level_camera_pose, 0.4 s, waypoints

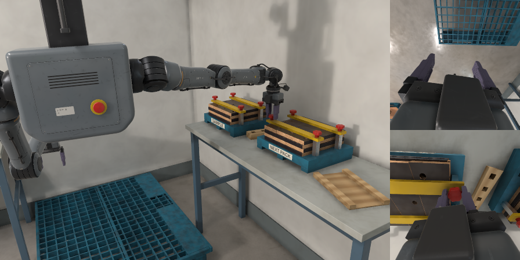R 369 485 1514, 0 100 0, -64 0 77, 32. L -743 653 1409, 0 100 0, 95 0 30, 94. Base. Camera 1501, -2 34 94, 100 5 0
R592621628500600500436500577032 L314663602500600500595500530094 B500500500

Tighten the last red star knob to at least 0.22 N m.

R592621628500600500436500577052
